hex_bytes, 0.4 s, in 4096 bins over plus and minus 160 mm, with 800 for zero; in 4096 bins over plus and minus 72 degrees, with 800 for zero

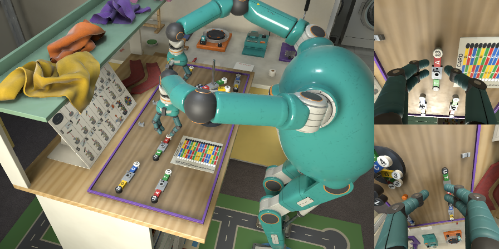R -34 782 1195, 5 99 14, -89 -2 45, 30, tips 0 -24 146, 12 22 147, -12 23 146. L -80 864 945, -8 100 -6, 92 5 -38, 29, tips 0 24 146, 12 -22 147, -12 -23 147. Base. Camera 930, 0 66 75, 100 0 0

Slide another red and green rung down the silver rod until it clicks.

7D197DB977C28516F9C34800800800800800800800800800800800800800800800C50800800800800800800800800800800800800
